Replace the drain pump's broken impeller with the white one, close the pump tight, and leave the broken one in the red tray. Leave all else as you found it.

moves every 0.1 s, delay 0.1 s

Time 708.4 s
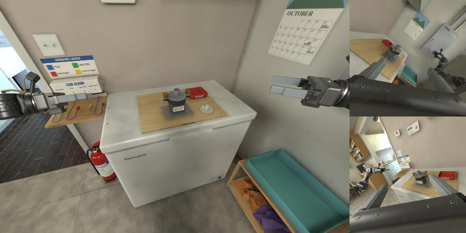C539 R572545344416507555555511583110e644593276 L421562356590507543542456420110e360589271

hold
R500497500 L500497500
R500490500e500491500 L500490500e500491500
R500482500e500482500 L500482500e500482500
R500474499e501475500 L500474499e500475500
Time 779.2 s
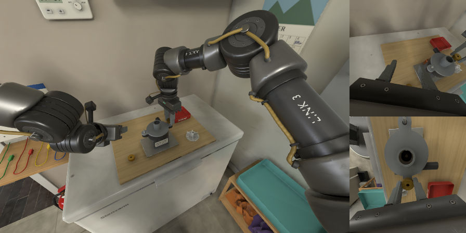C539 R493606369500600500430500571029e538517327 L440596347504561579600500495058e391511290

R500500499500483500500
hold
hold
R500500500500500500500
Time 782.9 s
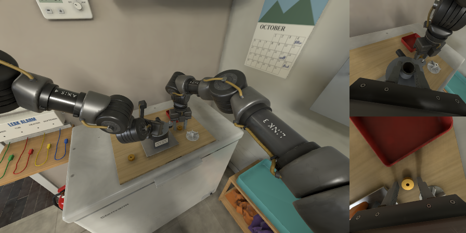C539 R506635387500600500598500519048e539549337 L479605365525557579595500470033e410527307

R500477500501500500486 L500482499e501483494
R501461499504498502500 L500473500e500477491
R503454496507496504500 L497471499e496477489
R504458495511494507500 L481476497e478484486
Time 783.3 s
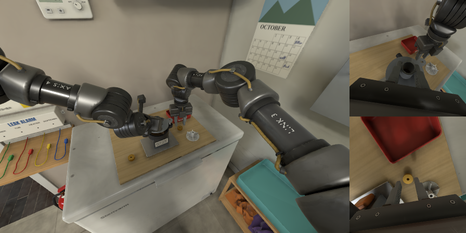C539 R506622386498600505598501521034e547539337 L479596365525557578595500470033e410520304

R505467494514492510500 L462483496e458491481
R504474493517491511500 L447492496e444501477
R503475493518491510500 L441497495e439508473
R503476492518491510500 L440499494e439512469
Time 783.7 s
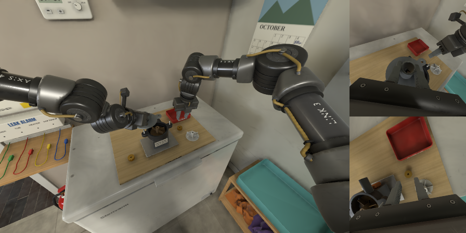C539 R508611384485596523595508532034e565532336 L464592363525557578595500470033e397518298

R504476491518491510500 L441500494e441514466
R504476491519492509500 L443500495e447515464
R504476491519492508500 L448500496e454514464
R498478486520492508500 L459500496
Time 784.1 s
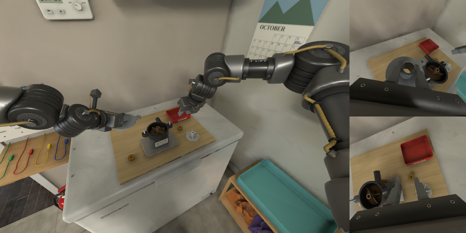C539 R509602381470585544589509544034e585530333 L441592361525557578595500470033e373523285

R490480479519493507500 L472499498
R479488470516495506500 L486500499
R469496463512496504500 L495500500
R462501459510496503500e461491509
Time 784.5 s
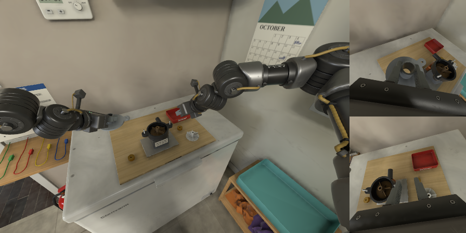C539 R504595372458569559584505554034e594530330 L431592360525557579595500470033e363527276

R460502460509497502500
R464503464507498502500
R469503470506498502500
R478505483504499501500
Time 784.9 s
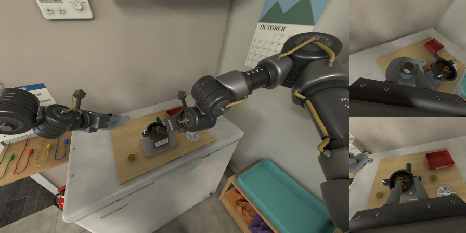C539 R490596357454560565582501557034e576526333 L431592360525557579595500470033e364527276

R485507495503500501500
R491507502501500500500
R495505504
R497502503
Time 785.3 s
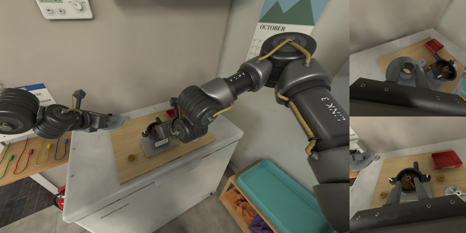C539 R484598354453558567582500558034e564526334 L431592360525557578595500470033e363527276

R499501502
hold
hold
R500500500
hold
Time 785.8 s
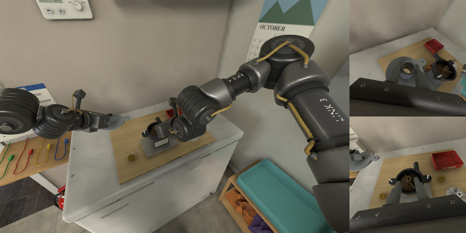C539 R483599355453558567582500558034e564527335 L431592360525557579595500470033e363527276

hold
R496507506500500500497
R492514512500500500497
R489519517
R488520517
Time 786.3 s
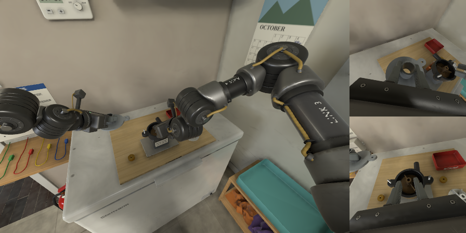C539 R481602358453558567582500558031e564531336 L431592360525557579595500470033e363527276

R490517514
R493513509
R497507504
hold
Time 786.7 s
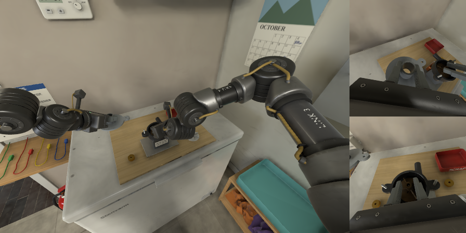C539 R477609363453558567582500558031e564540338 L431592360525557579595500470033e363527276

hold
R500499500500500501469
Re500498500
hold
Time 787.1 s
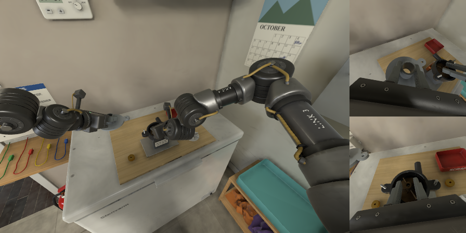C539 R477609364452557567582500558027e564541338 L431592360525557579595500470033e363527276

hold
hold
R501495499
R501491498
R501484498
